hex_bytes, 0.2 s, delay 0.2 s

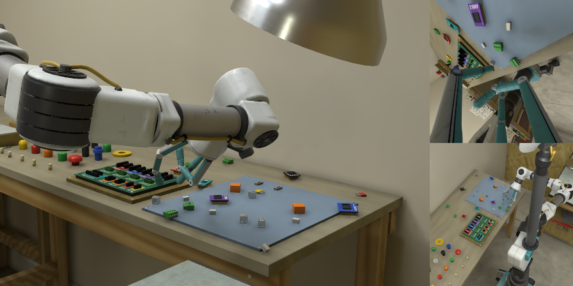R -82 352 1150, -45 74 50, -51 25 -83, 52, tips 0 -27 200, -38 -22 126, -23 13 200. Base. Camera 418, 0 22 98, 100 -2 0

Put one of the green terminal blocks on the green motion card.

80E80B7FA7F77FE7D6B3A800800800800800800800800800800800800
